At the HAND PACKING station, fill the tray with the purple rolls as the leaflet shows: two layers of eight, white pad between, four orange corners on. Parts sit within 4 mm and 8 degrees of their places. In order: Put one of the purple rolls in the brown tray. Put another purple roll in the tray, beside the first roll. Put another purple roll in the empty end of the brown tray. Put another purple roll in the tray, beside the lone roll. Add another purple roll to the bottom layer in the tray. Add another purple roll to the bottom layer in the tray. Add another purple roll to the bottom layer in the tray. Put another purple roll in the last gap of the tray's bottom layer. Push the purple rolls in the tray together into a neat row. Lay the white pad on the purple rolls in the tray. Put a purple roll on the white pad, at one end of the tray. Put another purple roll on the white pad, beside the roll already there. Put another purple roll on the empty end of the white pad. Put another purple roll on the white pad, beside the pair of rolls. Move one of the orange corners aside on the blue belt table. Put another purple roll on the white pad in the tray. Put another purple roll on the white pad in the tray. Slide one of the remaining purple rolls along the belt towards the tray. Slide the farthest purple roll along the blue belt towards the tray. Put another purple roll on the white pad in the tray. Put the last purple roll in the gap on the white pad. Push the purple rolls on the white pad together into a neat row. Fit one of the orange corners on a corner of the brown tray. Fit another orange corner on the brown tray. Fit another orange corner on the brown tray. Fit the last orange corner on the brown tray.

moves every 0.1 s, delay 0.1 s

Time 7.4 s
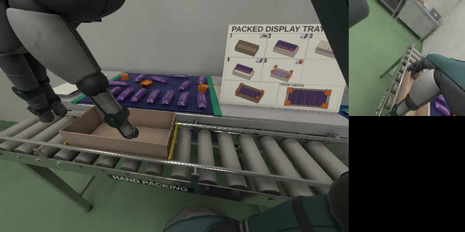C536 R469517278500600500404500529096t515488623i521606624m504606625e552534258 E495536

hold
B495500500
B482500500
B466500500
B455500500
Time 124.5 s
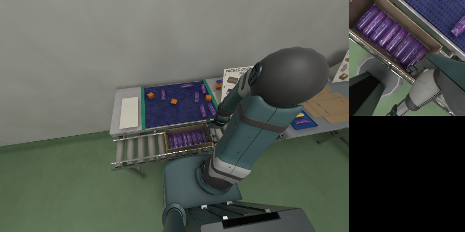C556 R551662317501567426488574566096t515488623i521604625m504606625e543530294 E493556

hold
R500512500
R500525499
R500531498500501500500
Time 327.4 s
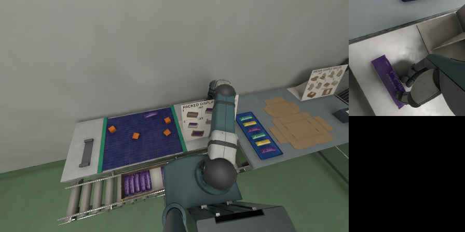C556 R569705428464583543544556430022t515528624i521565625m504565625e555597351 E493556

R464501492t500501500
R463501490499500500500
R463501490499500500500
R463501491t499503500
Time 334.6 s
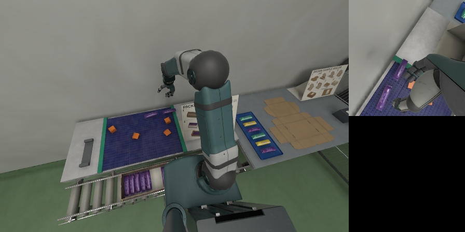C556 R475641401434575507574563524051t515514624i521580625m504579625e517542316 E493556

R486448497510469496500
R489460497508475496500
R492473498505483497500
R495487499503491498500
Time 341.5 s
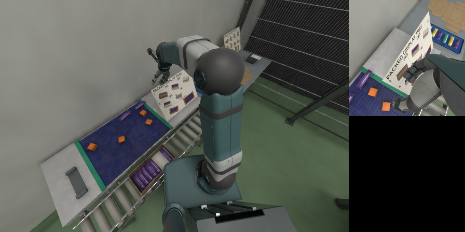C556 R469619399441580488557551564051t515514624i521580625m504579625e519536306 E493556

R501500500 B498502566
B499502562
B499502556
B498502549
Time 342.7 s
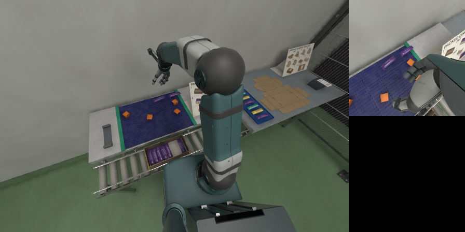C556 R470619399441580489557551564051t515514624i521580625m504579625e519536306 E493556

hold
hold
hold
R500500500
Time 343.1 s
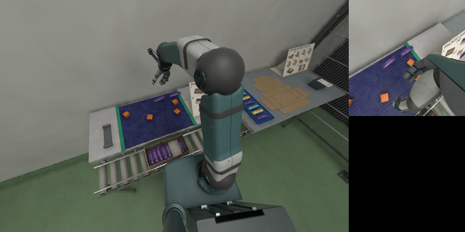C556 R470619399441580489557551564051t515514624i521580625m504579625e519536306 E493556

hold
hold
R500502500 B500500500
R500507500e500507500
R500515500e500515500
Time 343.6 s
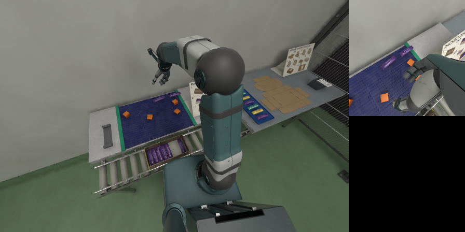C556 R470619399441580489557551564051t515514624i521580625m504579625e519536306 E493556

R500521500e500520500
R500525500e499521501
R500524500e500521501
R501520500e500520500
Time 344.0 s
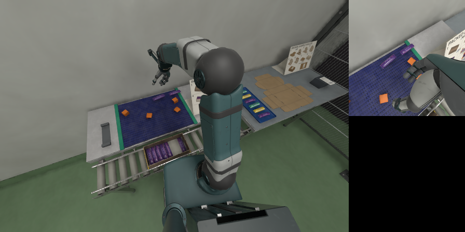C556 R470620399441580489557551564051t515514624i521580625m504579625e519536307 E493556

R501520500e500520500
R500520500e500520500
R500519500e500520500
R500519500e500520500
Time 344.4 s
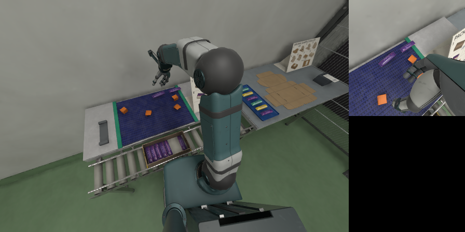C556 R470621399441580489557551564051t515514624i521580625m504579625e519536307 E493556

R500519500e500520500
R500517500e500519499
R500511500e501517498
R501504500
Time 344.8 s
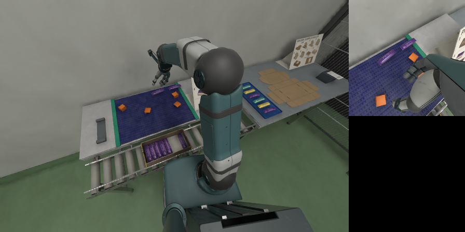C556 R470620399441580488557551564051t515514624i521580625m504579625e519536306 E493556

hold
R500500500
hold
hold
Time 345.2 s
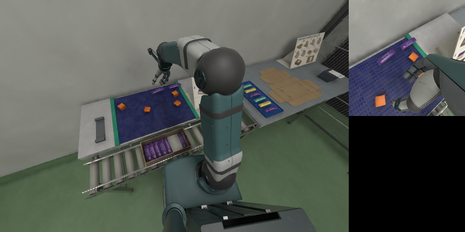C556 R470619399441580489557551564051t515514624i521580625m504579625e519536306 E493556

R499508508502493498500
R497518518505486496500
R494528529508479494500
R492534536511473492500
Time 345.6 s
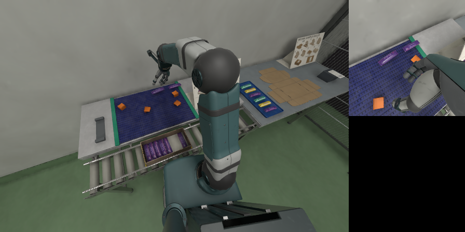C556 R469622403445582485552547571051t515514624i521580625m504579625e518538310 E493556

R491538538513469491500
R491540539514468489500
R491541541514468488500
R491541540515468487500
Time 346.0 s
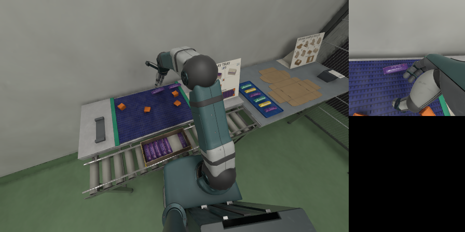C556 R466639419466592480519528594051t515514624i521580625m504579625e513550325 E493556

R491542539516468487500
R491541538516469486500
R492540537515471486500
R492537533514474486500
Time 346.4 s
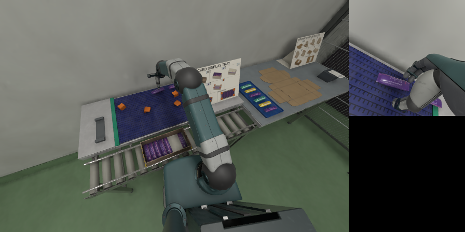C556 R463657436494599490475508597051t515514624i521580625m504579625e507569338 E493556

R495530522510483491500
R498522510505492496500
R500512503
hold
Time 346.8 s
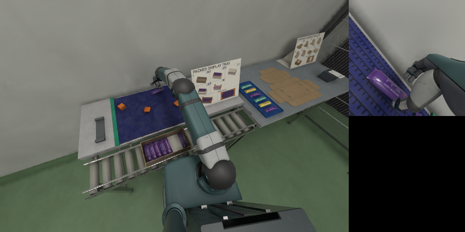C556 R462670446509599504451501587051t515514624i521580625m504579625e505584345 E493556

hold
hold
R495507497500499500500t500505500i500495500m500495500
R491515495
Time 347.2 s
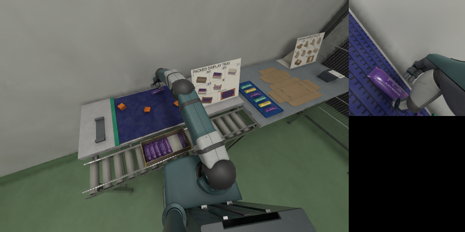C556 R462671447509599505451500587051t515514624i521580625m504579625e505585345 E493556

R494519496500499500500t500505500i500495500m500495500
R498518499t500504500i500496500m500495500
R500512500t500504500i500496500m500495500
Ri500496500m500495500
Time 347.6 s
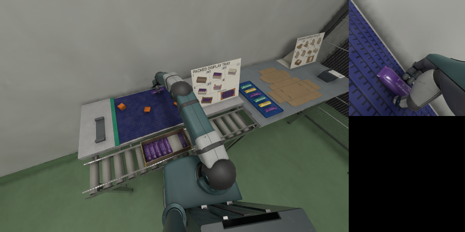C556 R460678445509599505449500586040t515519624i521574625m504573625e503589345 E493556

Rt500503500i500496500m500495500
Rt500503500i500496500m500495500
Rt500501500i500496500m499500500
Rt500499500i500496500m500501500
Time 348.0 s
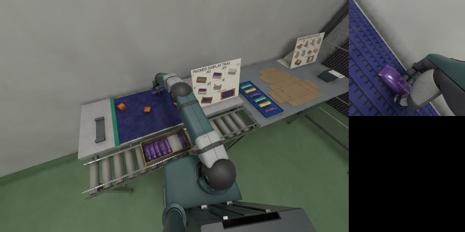C556 R459679445509599505449500586032t515522624i521569625m504568625e503589346 E493556

R500500499t500503500i500499500m500498500
R500498499t501510498i500496499m500496499
R500486500t501517497i500493498m500494498
R501474496500499499500t501517496i500491497m500494498
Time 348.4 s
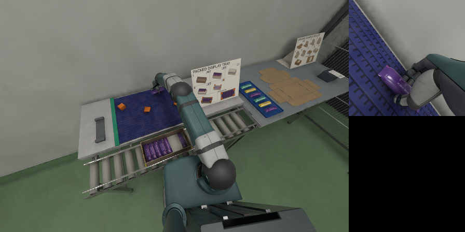C556 R459679445509599505449500586031t515522624i521568625m504568626e503589345 E493556

R506472479499495496500i499490497m500493498
R512478461497490492500
R516486448495486489500
R518494441494484488500
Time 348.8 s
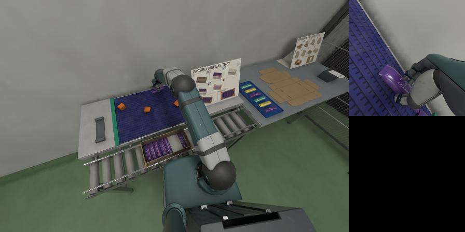C556 R462669436515599505443505582029t515523624i521567625m504567625e505574340 E493556

R519498439494483488500
R520498438494483488500
R519498438493482488500
R519499438493481489500
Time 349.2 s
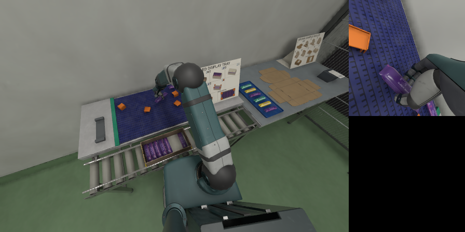C556 R471667410531595503427521565029t515523624i520567625m503567625e507556329 E493556

R520499438493481489500
R520499438492481490500
R519498438492481490500
R519498438492480491500
